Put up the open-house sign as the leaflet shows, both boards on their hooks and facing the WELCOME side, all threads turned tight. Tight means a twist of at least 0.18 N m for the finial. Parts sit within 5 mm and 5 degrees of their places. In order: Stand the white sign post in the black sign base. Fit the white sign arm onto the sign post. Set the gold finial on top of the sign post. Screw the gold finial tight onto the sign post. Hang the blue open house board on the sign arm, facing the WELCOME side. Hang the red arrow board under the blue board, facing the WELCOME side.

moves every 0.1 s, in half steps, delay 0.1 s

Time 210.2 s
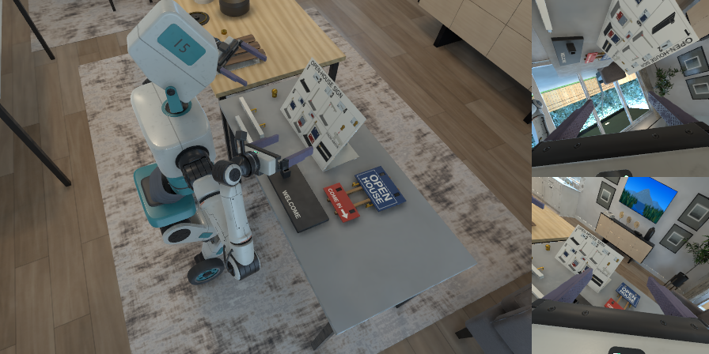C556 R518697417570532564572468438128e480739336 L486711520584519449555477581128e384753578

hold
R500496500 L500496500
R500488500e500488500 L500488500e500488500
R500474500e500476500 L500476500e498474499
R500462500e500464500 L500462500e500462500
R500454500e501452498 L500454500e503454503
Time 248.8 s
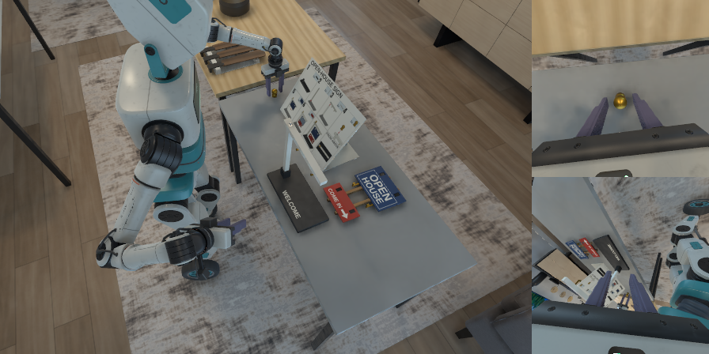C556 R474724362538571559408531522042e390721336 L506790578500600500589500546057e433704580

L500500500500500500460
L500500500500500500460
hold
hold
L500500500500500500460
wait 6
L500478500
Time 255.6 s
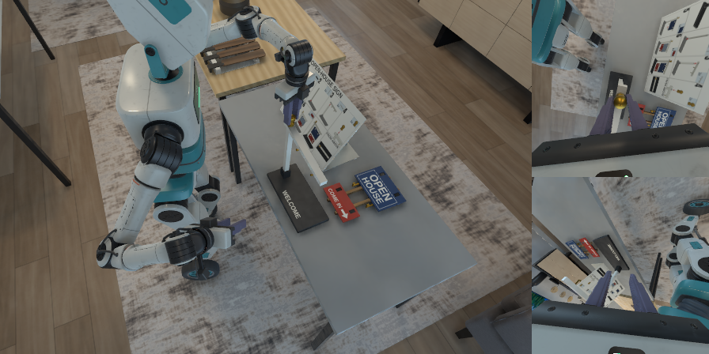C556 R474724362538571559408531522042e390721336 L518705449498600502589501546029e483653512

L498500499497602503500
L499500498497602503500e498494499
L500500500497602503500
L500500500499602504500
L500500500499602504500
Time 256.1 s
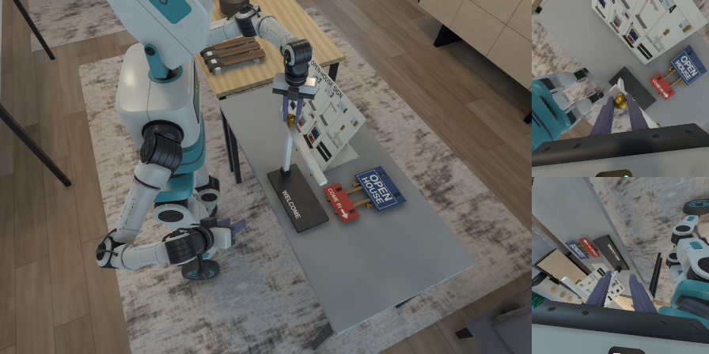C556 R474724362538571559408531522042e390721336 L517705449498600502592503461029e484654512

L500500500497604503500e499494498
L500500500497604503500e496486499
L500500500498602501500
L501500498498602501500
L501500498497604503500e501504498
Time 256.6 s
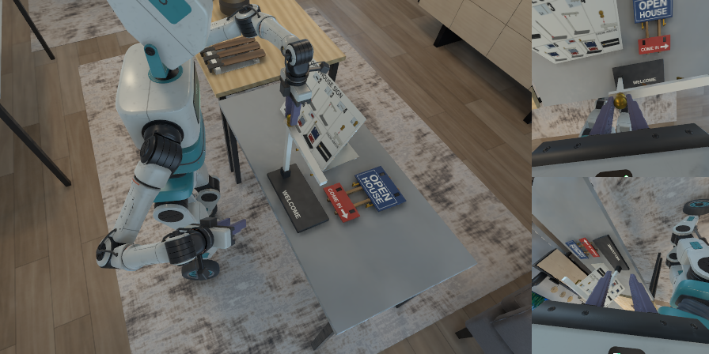C556 R474724362538571559408531522042e390721336 L517705449497600502520503402029e483654512

L501500498497604503500e496492501
L500500500496602501500
L500500500496602501500
L500500500497596503500
L501500498499560504500
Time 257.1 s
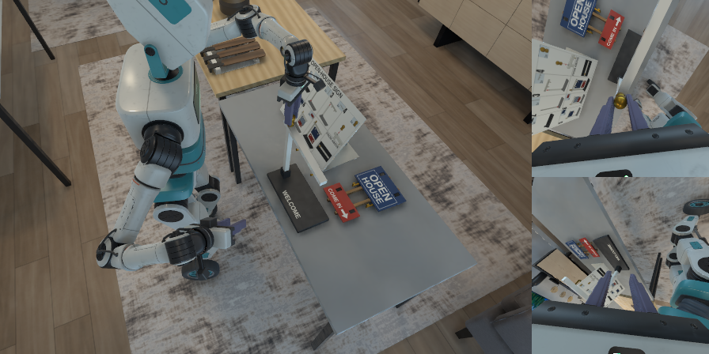C556 R474724362538571559408531522042e390722336 L518705449498600503431500428029e484654512

L499500498
hold
hold
L500500500498500499513
hold
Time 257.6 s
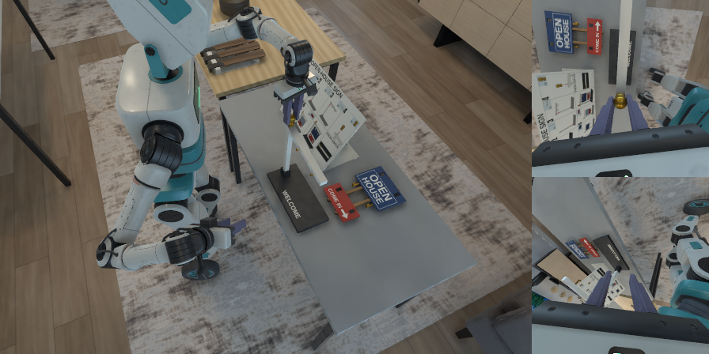C556 R474724362538571559408531522042e390722336 L517705449498600503419500441029e484654512

L498500499498496499500
L498500499499486498500
L500500500499450498500
L502500501501414498500
L500500500501398498500e496486501
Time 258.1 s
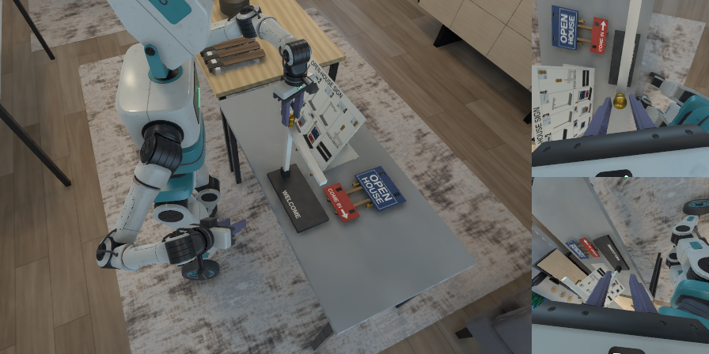C556 R474724362538571559408531522042e390722336 L517705449499600502438501422042e483653513

L498500499501396498500
L499500502500394500500
L500500500500394500500
L500500500501394498500e494482500
L500500500501394498500
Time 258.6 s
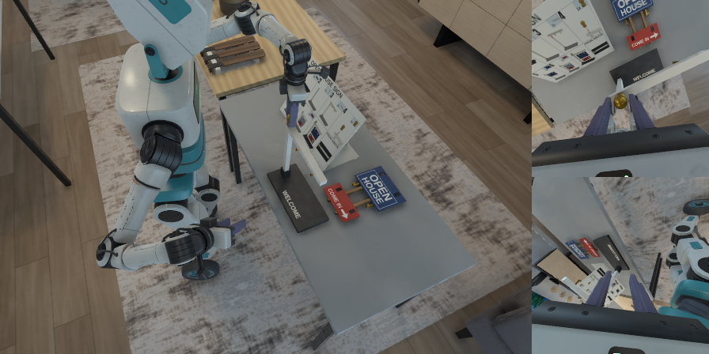C556 R474724362538571559408531522042e390721336 L517705449499600502531502405042e482650513

L500498500501394498500
L500500500501394498500
L500500500501394498500
L500500500501394498500
L500500500501394498500e490480497
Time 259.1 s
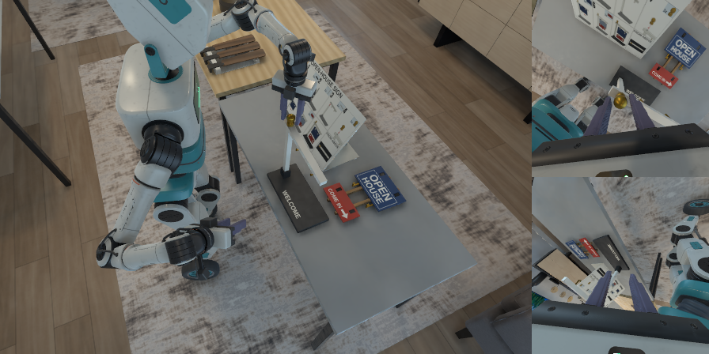C556 R474724362538571559408531522042e390721336 L517705449499600501599501486042e480646513

L500500500501396498500
L500500500501396498500
L500500500501394498500
L500500500501394498500
L500500500501394498500e488476492
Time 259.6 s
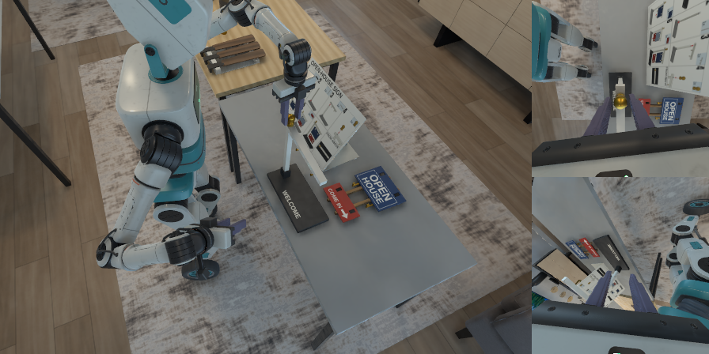C556 R474724362538571559408531522042e390722336 L517705449499600501573500569042e478641512

L500500500501394498500
L500498500501394498500
L500500500501394498500
L500500500501394498500
L500500500501396498500
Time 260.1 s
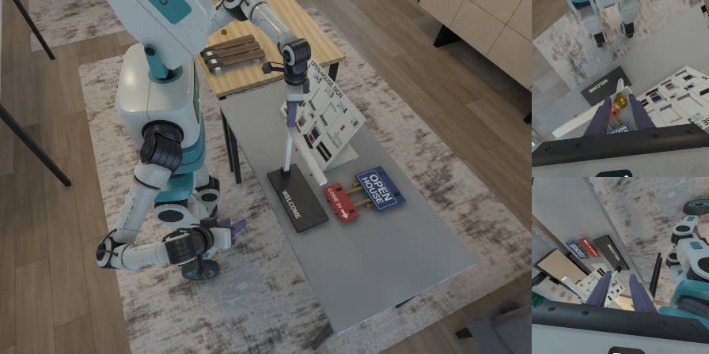C556 R474724362538571559408531522042e390721336 L517705449499600501471498596042e474635510

L500500500501396498500
L500500500502394499500e482476482
L500500500501394498460
L500500500501394498460
L500500500500402500460
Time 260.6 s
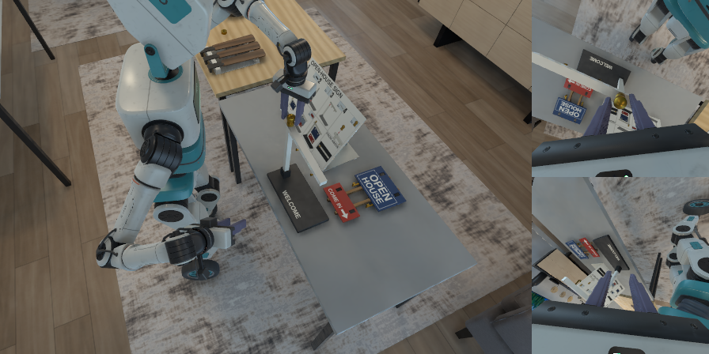C556 R474724362538571559408531522042e390721337 L517705449500600502407499537042e470629506

L500498500500440500500
L500500500500478500470
hold
hold
hold
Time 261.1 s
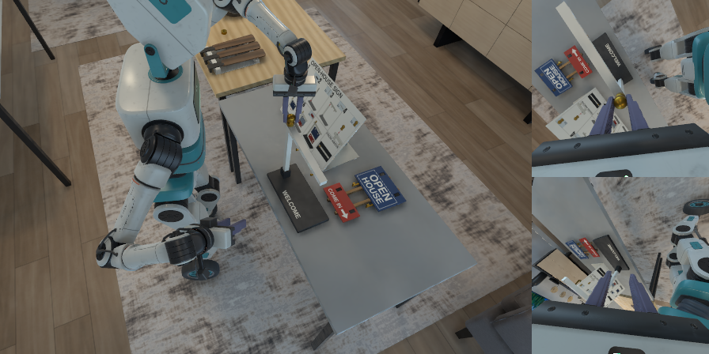C556 R474724362538571559408531522042e390721337 L517705449499600501400499500029e469628505

hold
L500500500500514500500
L500502500500534500500
L500502500499562502500
L500502500499588502500
L500502500499600502500
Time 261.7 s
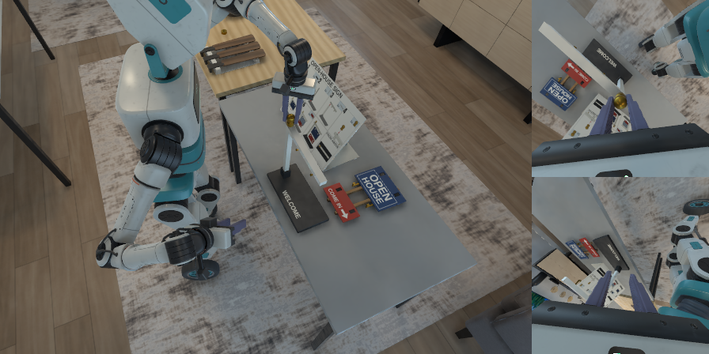C556 R474724362538571559408531522042e390721337 L517705449499600502410498543029e471631507

L500502500499602502500
L500502500498602501500e511516512
L500502500498602501500
L500502500498602501500
L501502498498602501500
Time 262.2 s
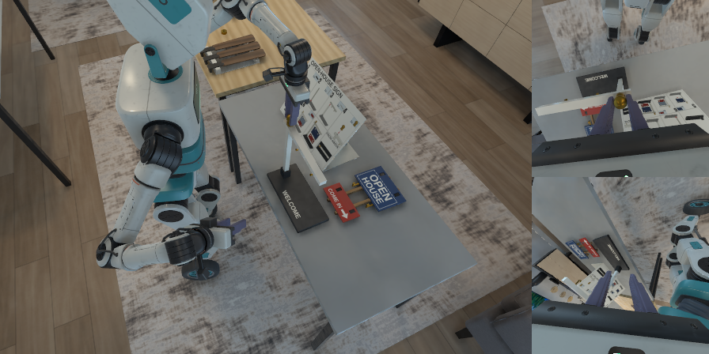C556 R474724362538571559408531522042e390722336 L517705449499600502484498599029e475636510

L501502498498602501500
L501502498498602501500
L500502500498602501500
L500502500498602501500
L500502500499602502500
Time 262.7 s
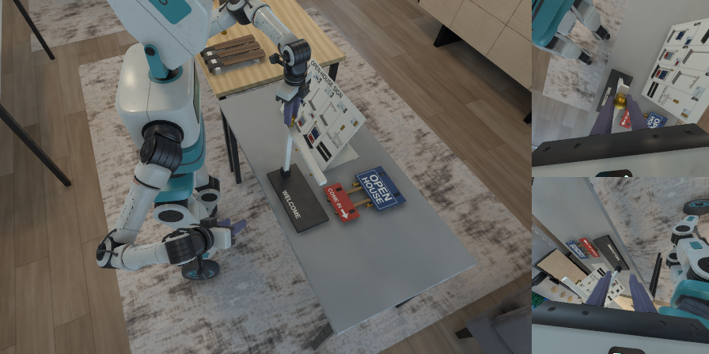C556 R474724362538571559408531522042e390722336 L517705449499600501572499569029e478642512

L500500500499602502500e508514502
L500500500499600502500
L500500500499600502500
L500500500499602502500
L500500500499602502500
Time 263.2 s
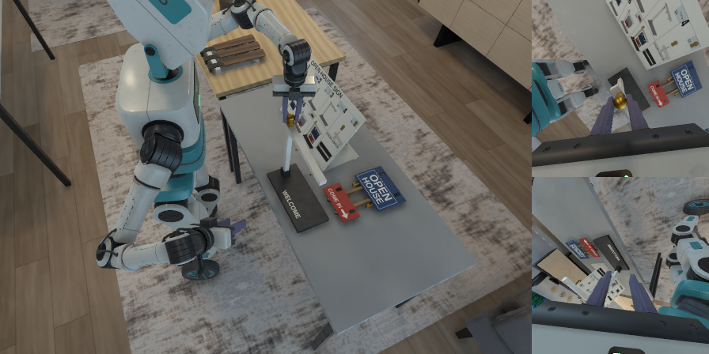C556 R474724362538571559408531522042e390721336 L517705449499600502598501480029e481646513

L501500498499602502500
L501500498498602501500
L500500500498602501500e503508503
L500500500499602502500
L500500500500602500500
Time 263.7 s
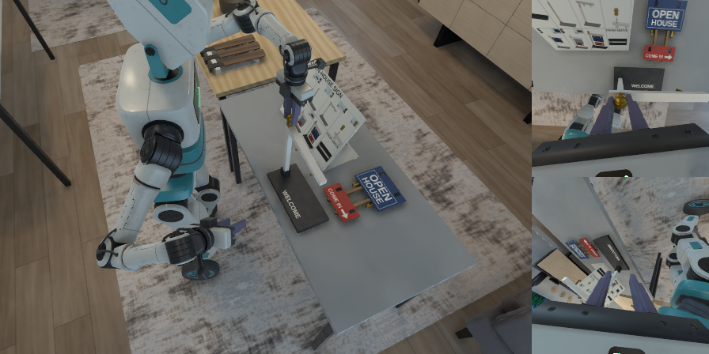C556 R474724362538571559408531522042e390722336 L517705449498600502540502408029e482650513

L500500500498602501500
L502500501498602501500
L501500498498602501500
L501500498499602502500
L499500498499596502500
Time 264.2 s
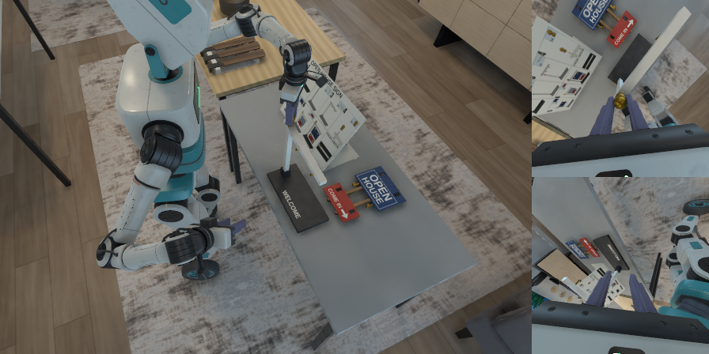C556 R474724362538571559408531522042e390722336 L517705449499600502447501415029e483654513

L500500500498560501500
hold
L500500500500502500500
L498500499500500500500
hold
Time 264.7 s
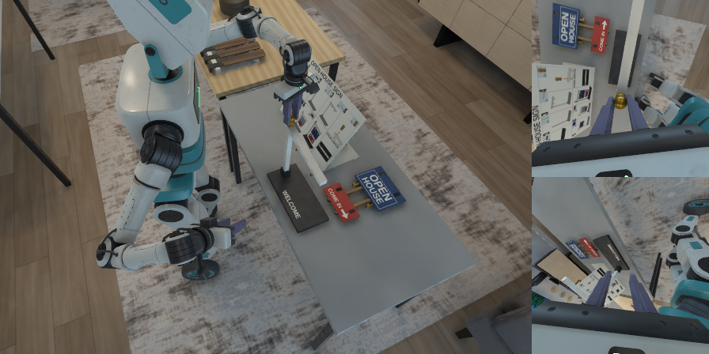C556 R474724362538571559408531522042e390722336 L517705449499600502427500432029e484654513

L500500500
L500500500500500500513
hold
L500500500500498500500
L502498501500496500500
L502498501500488500500
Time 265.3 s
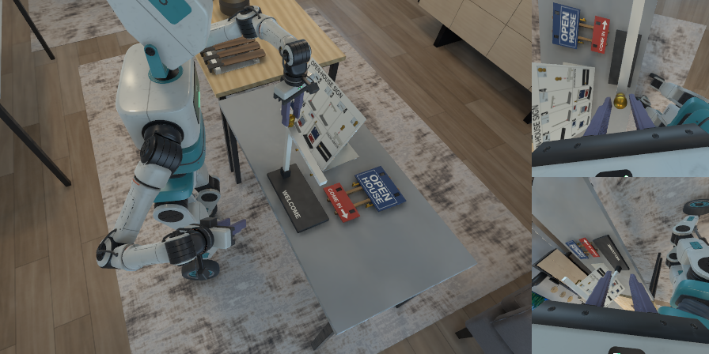C556 R474724362538571559408531522042e390722336 L517705449499600502428501431042e484654513

L500500500500452500500
L498500499501416498500e496486499
L500500500501400498500
L500500500501398498500
L500500500501398498500
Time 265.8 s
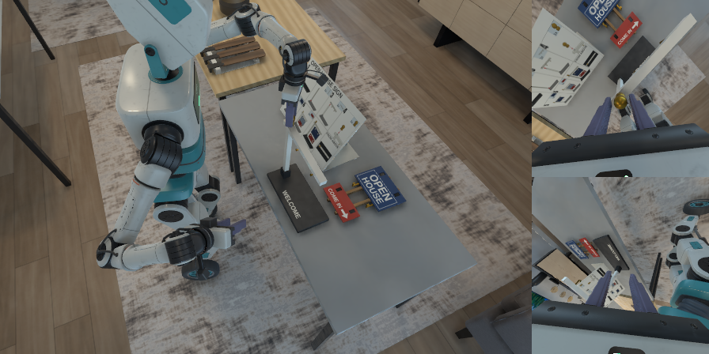C556 R474724362538571559408531522042e390722336 L517705449499600502492502400042e483652513

L500500500501398498500
L500500500501398498500
L500500500501396498500e494482498
L500500500501396498500
L500500500501398498500
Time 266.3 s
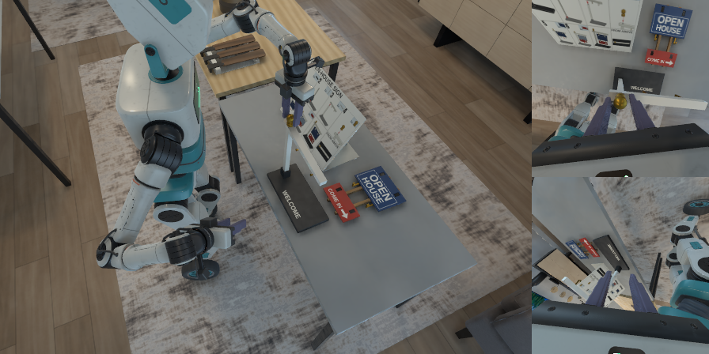C556 R474724362538571559408531522042e390721336 L517705449499600502578502438042e481648513

L500500500501398498500
L500500500501398498500
L500500500501398498500
L500500500501398498500e490480497
L501500498501398498500
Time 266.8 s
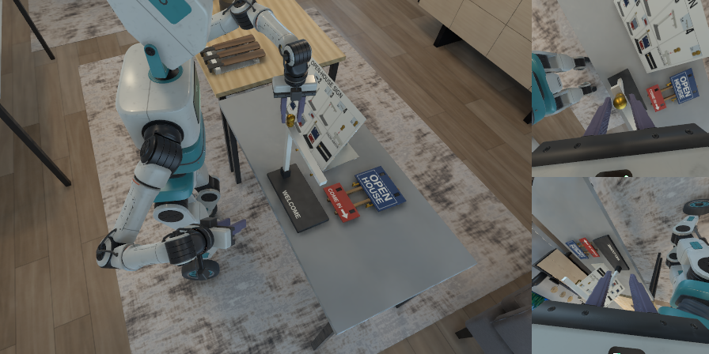C556 R474724362538571559408531522042e390721336 L517705449499600502596501529042e479644512

L500500500501398498500
L500500500501396498500
L500500500501396496500
L500500500501398496500
L500500500501398498500e485476494
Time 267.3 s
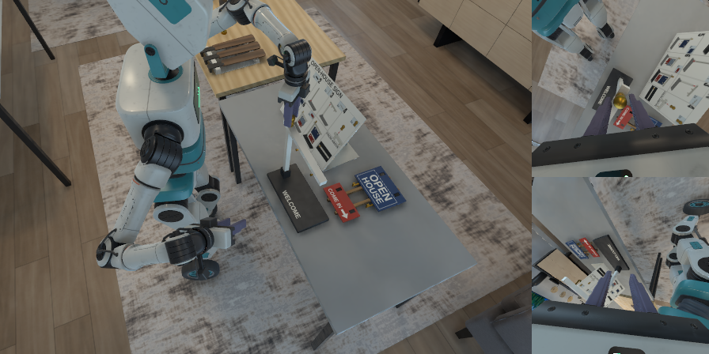C556 R474724362538571559408531522042e390721336 L517705449499600502530498595042e477639511

L500500500501398498500
L500498500501398498500
L500500500501398498500
L500500500501398498500
L500500500501398498500
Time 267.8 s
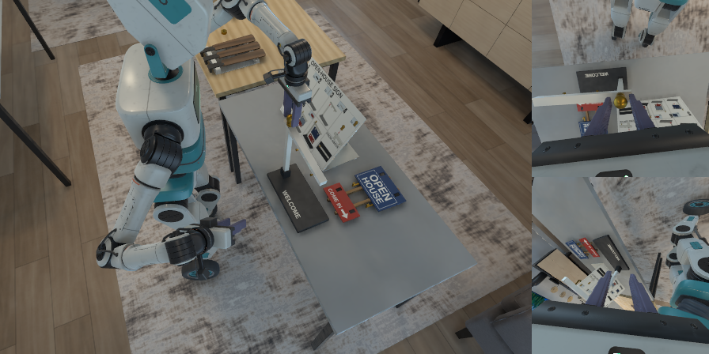C556 R474724362538571559408531522042e390721336 L517705449499600502438498578042e473634508

L500500500501396498460
L500500500502396499460
L500500500502406499460e481478480
L500500500501442498500
L500498500501478498490
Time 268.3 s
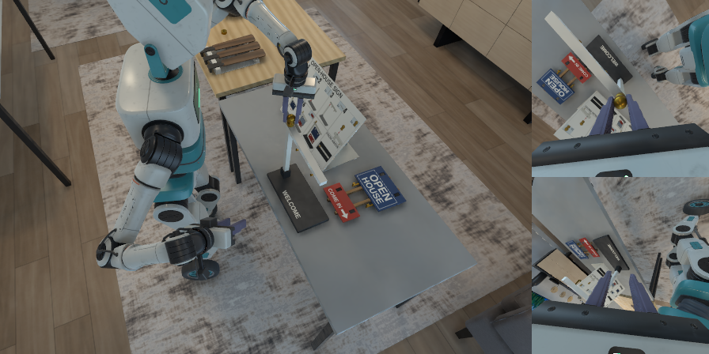C556 R474724362538571559408531522042e390721336 L517705449499600502400499505029e469629505

L500498500500496500490
L500500500500502500490
hold
hold
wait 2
L500500500500514500500
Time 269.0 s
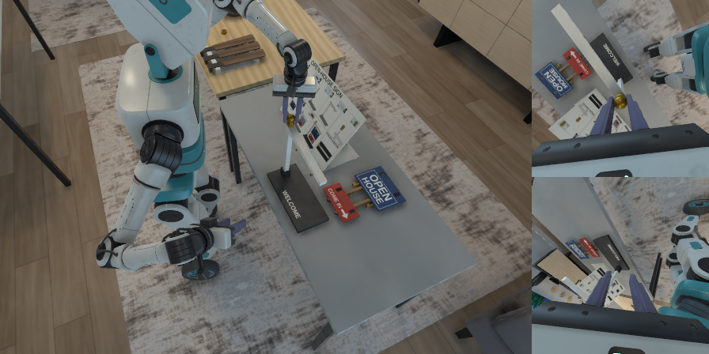C556 R474724362538571559408531522042e390721337 L517705449499600502400499505029e469629504

L500502500500532500500
L500502500499564502500
L500502500499594502500
L502502501499606502500
L500502500498608501500
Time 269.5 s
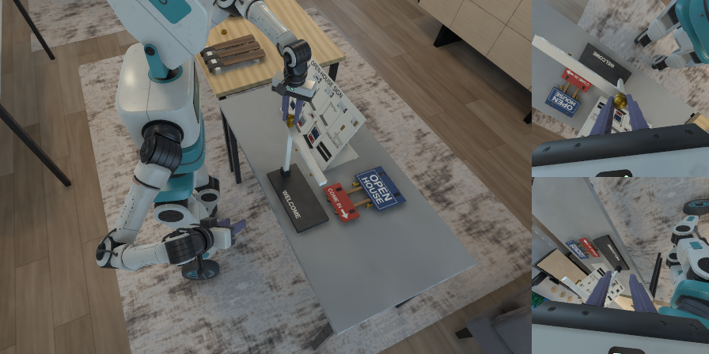C556 R474724362538571559408531522042e390721337 L517705449499600502418498558029e473632507

L500502500497610503500
L500502500499610502500
L500502500499608502500
L500502500499608502500
L502502501499610504500e509518507
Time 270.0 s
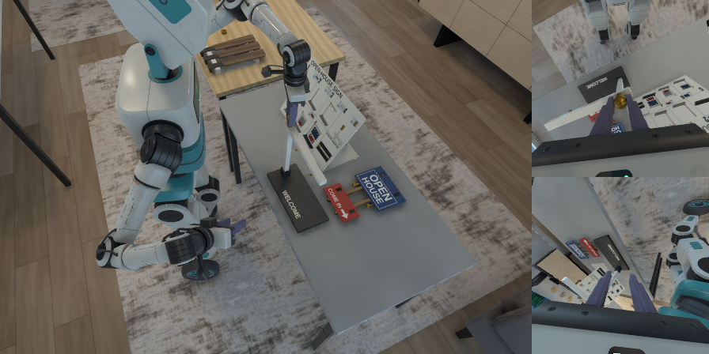C556 R474724362538571559408531522042e390721337 L517705449499600502507498600029e477639511

L500500500499610504500
L500500500499608502500
L500500500499608502500
L500500500499610502500
L500500500499610502500
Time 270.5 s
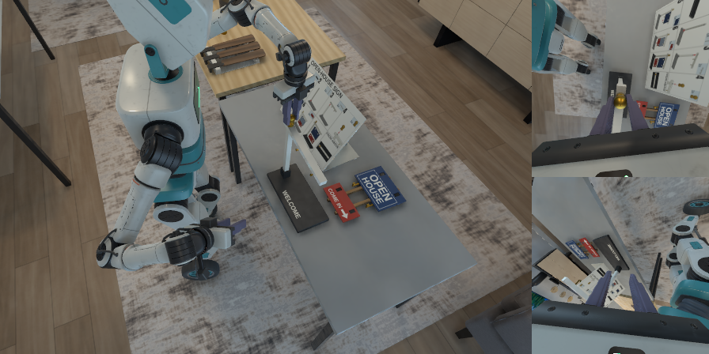C556 R474724362538571559408531522042e390722336 L517705449499600502589500545029e479644512

L500500500499610502500
L500500500499610502500
L500500500499608502500
L500500500499608504500e504510501
L500500500499610504500
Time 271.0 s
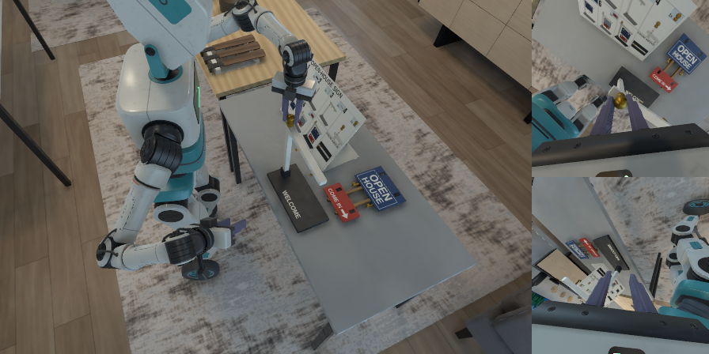C556 R474724362538571559408531522042e390721336 L517705449499600502584502446029e482648513

L500500500499610502500
L500500500499610502500
L500500500499610502500
L500500500499608502500
L500500500499608502500
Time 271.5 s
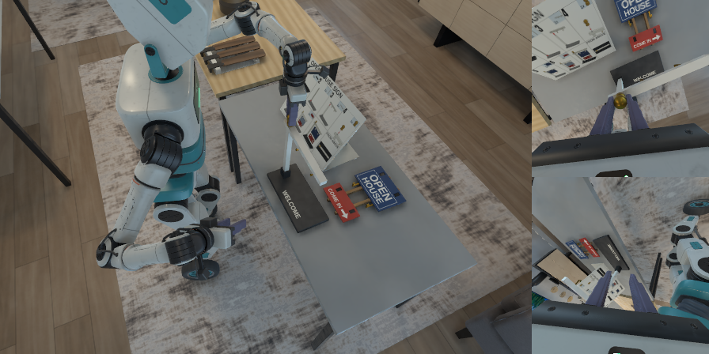C556 R474724362538571559408531522042e390721336 L517705449499600502496502400029e483652513

L500500500499610502500
L500500500499602502500
L500500500499564502500
hold
hold
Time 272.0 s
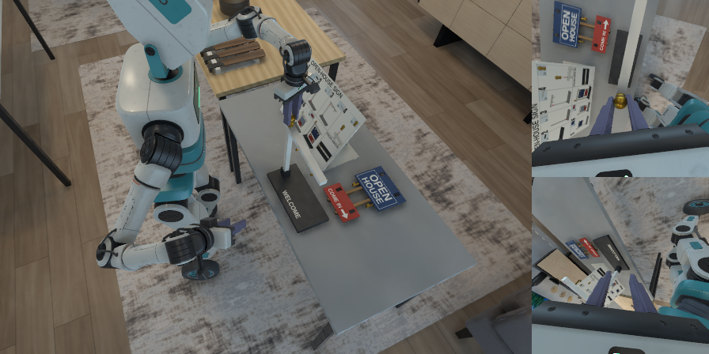C556 R474724362538571559408531522042e390721336 L517705449499600502426500433029e484655513

hold
L498500499500500500513
hold
L500498500502496501500
L501498498502486499500
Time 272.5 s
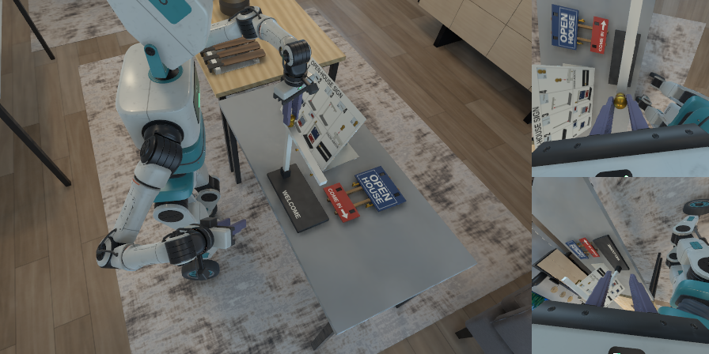C556 R474724362538571559408531522042e390721336 L517705449499600502426501432029e484655513

L500498500501452498500
L500500500501416498500e496488501
L500500500501400498500
L498500499501398498500
L500500500501398498500
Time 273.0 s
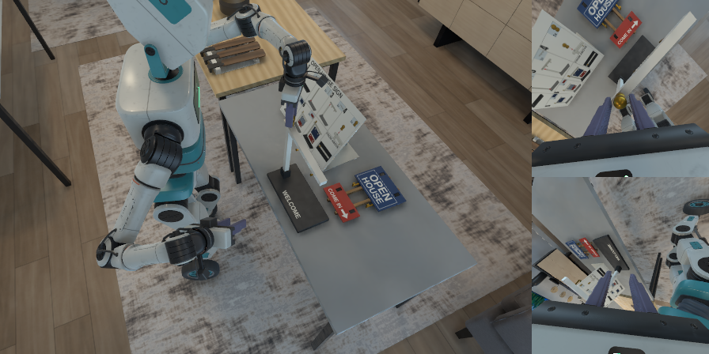C556 R474724362538571559408531522042e390721336 L517705449499600503500503400042e483652512

L500500500501398498500
L500500500501398496500
L500500500499398496500e493480502
L500500500499398498500
L500500500501398498500
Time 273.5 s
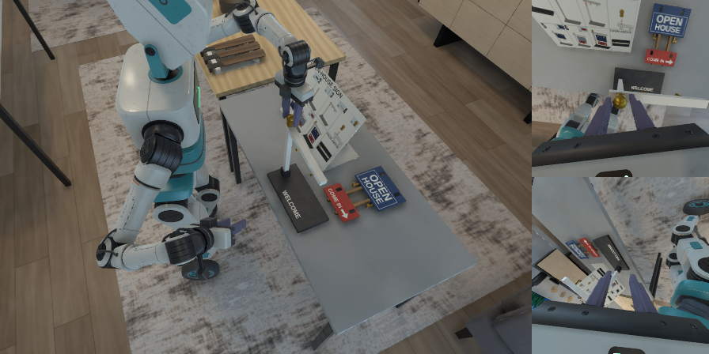C556 R474724362538571559408531522042e390722336 L517705449499600502576502436042e481648513

L500500500501398498500
L500500500501398498500
L500500500499398498500
L500500500501398496500
L500500500501398498500e488478497
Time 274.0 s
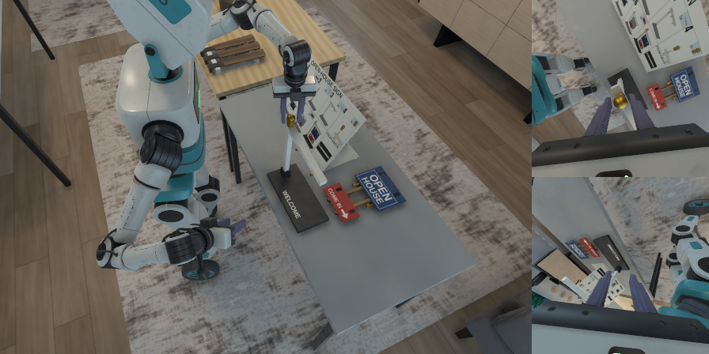C556 R474724362538571559408531522042e390722336 L517705449499600502596500527042e480645512

L500500500501398498500
L500498500501398496500
L500500500501398496500
L500500500501398498500
L500500500501398498500
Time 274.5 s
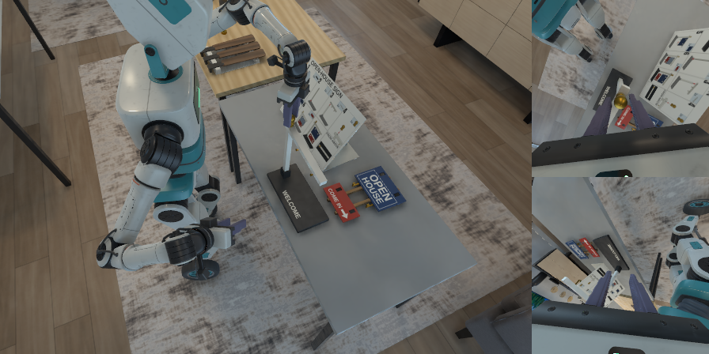C556 R474724362538571559408531522042e390722336 L517705449499600503533498595042e477639511

L500500500501398496500
L500500500501398496500
L500500500499398498500e486476492
L500500500501398498500
L500500500501400498500
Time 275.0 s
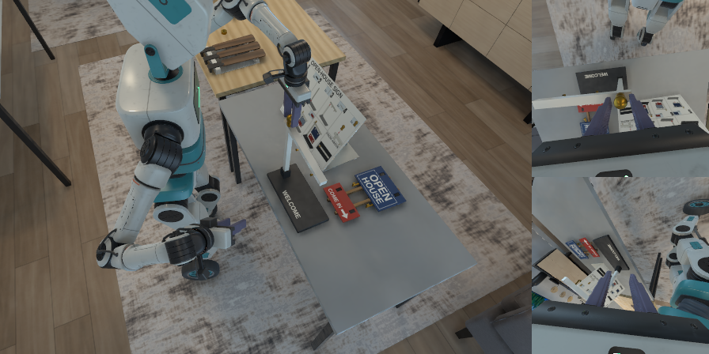C556 R474724362538571559408531522042e390721336 L517705449499600502440498580042e474634508

L500500500501400496460
L500500500501398496460
L498500499501404498460
L500498500500440500500
hold
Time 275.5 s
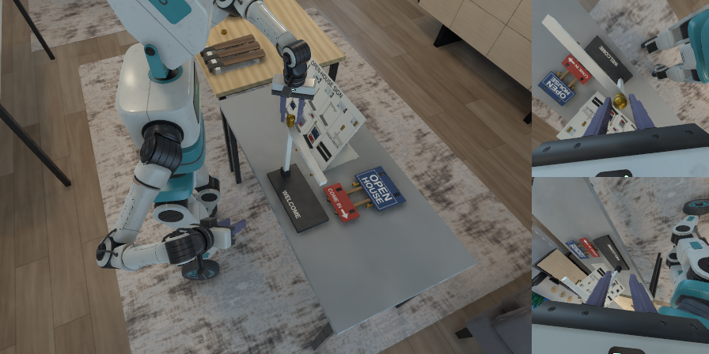C556 R474724362538571559408531522042e390721336 L517705449499600503401499510029e470630505

L500500500500498500490
L500500500500500500490
L500500500500500500490
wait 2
L500500500500514500500
L500502500500532500500
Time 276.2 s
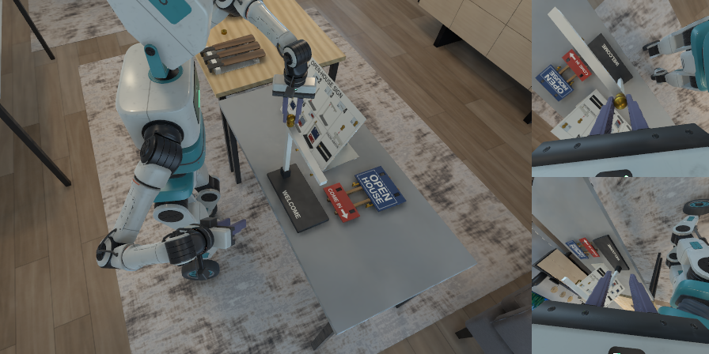C556 R474724362538571559408531522042e390721336 L517705449499600503401499513029e470630505

L500502500499564502500
L500502500499594502500
L500502500499606502500
L500502500499608504500
L500502500499608504500e511518512
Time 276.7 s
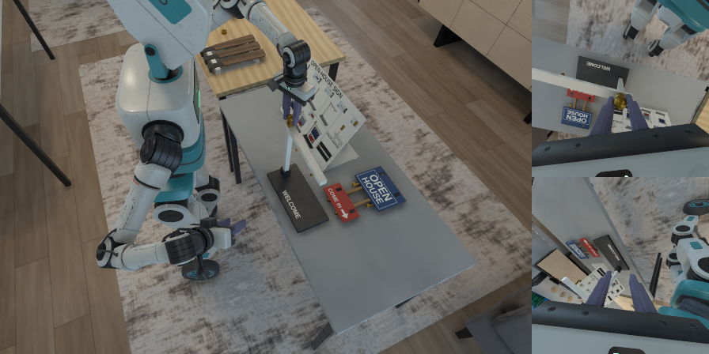C556 R474724362538571559408531522042e390722336 L517705449500600503443498582029e474635509

L500502500499608504500
L500502500499608502500
L500502500499608502500
L500502500499608504500
L500502500499608504500
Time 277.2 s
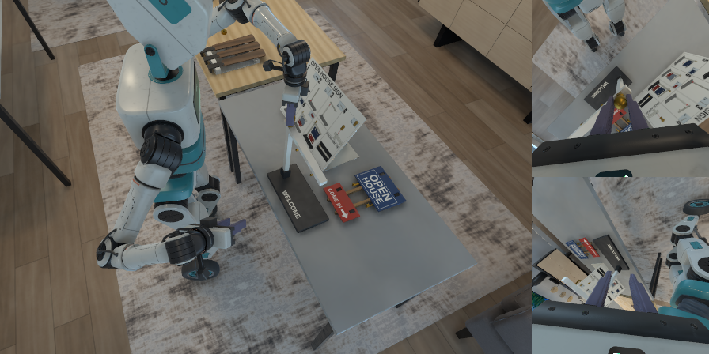C556 R474724362538571559408531522042e390722336 L517705449500600502540498592029e477640511

L500502500499608502500
L500502500499608502500
L501502498499608502500e508514500
L501502498501608504500
L500502500501610502500
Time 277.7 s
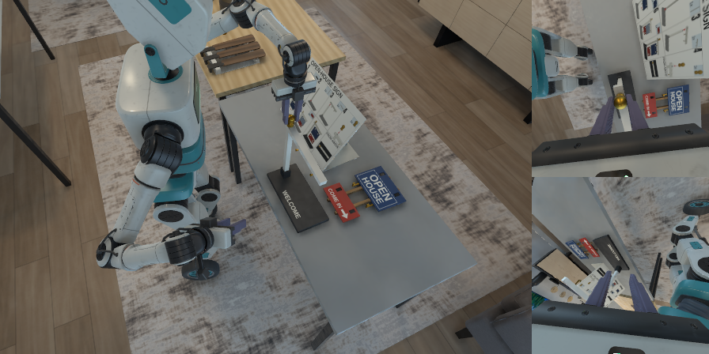C556 R474724362538571559408531522042e390721336 L517705449499600502599500513029e480645512

L500502500499610502500
L500502500499608504500
L501500498499608504500
L501500498499608504500
L498500499499608504500
